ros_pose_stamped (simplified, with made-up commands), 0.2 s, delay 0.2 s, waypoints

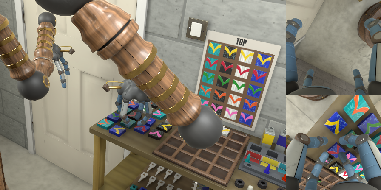R 509 -114 863, 2 0 -100, 99 13 2, 48, tips 0 -33 179, 34 0 179, 0 34 179, -34 0 179. L 519 434 854, 0 0 -100, 0 -100 0, 195, tips 0 110 179, 110 0 179, 0 -110 179, -110 0 179. Base. Camera -280 -710 1461, 73 52 -44, 61 -78 10
right_pose: {position: {x: 0.5087, y: -0.1144, z: 0.8633}, orientation: {x: 0.660, y: 0.751, z: 0.006, w: 0.009}}
right_gripper: {position: 0.0478}
right_thumb: {thumb_x: 0.0000, thumb_y: -0.0334, thumb_z: 0.1786}
right_index: {index_x: 0.0339, index_y: 0.0003, index_z: 0.1791}
right_middle: {middle_x: -0.0004, middle_y: 0.0341, middle_z: 0.1789}
right_ring: {ring_x: -0.0338, ring_y: 0.0001, ring_z: 0.1787}
left_pose: {position: {x: 0.5187, y: 0.4343, z: 0.8544}, orientation: {x: -1.000, y: 0.000, z: 0.001, w: 0.000}}
left_gripper: {position: 0.1954}
left_thumb: {thumb_x: 0.0000, thumb_y: 0.1097, thumb_z: 0.1788}
left_index: {index_x: 0.1097, index_y: 0.0000, index_z: 0.1789}
left_middle: {middle_x: 0.0000, middle_y: -0.1098, middle_z: 0.1788}
left_ring: {ring_x: -0.1098, ring_y: 0.0000, ring_z: 0.1788}
base: {forward: 0.0000, left: 0.0000, turn_left: 0.000}

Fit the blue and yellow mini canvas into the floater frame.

right_pose: {position: {x: 0.4700, y: -0.0751, z: 0.8375}, orientation: {x: 0.660, y: 0.751, z: 0.000, w: 0.003}}
right_gripper: {position: 0.0486}
right_thumb: {thumb_x: 0.0000, thumb_y: -0.0335, thumb_z: 0.1786}
right_index: {index_x: 0.0345, index_y: -0.0003, index_z: 0.1787}
right_middle: {middle_x: -0.0004, middle_y: 0.0344, middle_z: 0.1786}
right_ring: {ring_x: -0.0342, ring_y: 0.0004, ring_z: 0.1786}
left_pose: {position: {x: 0.5191, y: 0.4343, z: 0.8541}, orientation: {x: -1.000, y: 0.000, z: 0.001, w: 0.000}}
base: {forward: 0.0001, left: 0.0002, turn_left: 0.000}
